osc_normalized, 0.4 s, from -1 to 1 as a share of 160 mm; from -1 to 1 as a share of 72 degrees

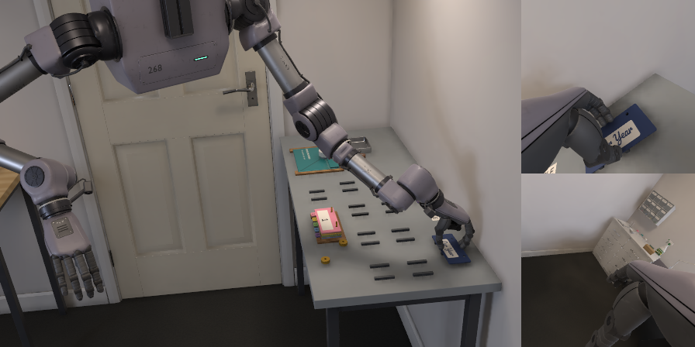R 304 -370 1028, 0 0 -100, 100 0 0, 96, tips 15 -12 123, 26 105 124, 5 106 125, -16 106 122, -40 102 103. L 500 536 825, 0 0 -100, -48 -88 0, 41, tips 14 -17 124, 23 -72 125, 5 -74 125, -11 -40 61, -27 -38 56. Base. Camera 1332 -520 1709, -78 45 -45, 53 84 -8

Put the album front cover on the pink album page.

[0.000, 0.000, 0.000, 0.000, 0.000, 0.000, -1.00, 0.000, 0.000, 0.000, 0.000, 0.000, 0.000, 0.000, 0.000, 0.000, 0.000, 0.000, 0.000, 0.000, 0.000, 0.000, -0.107, -0.044, 0.333, 0.000, 0.000, 0.000, 0.45, 0.000, 0.000, 0.000, 0.000, 0.000, 0.000, 0.000, 0.000, 0.000, 0.000, -0.003, -0.019, 0.000, -0.003, -0.014, 0.000, 0.000, 0.000]
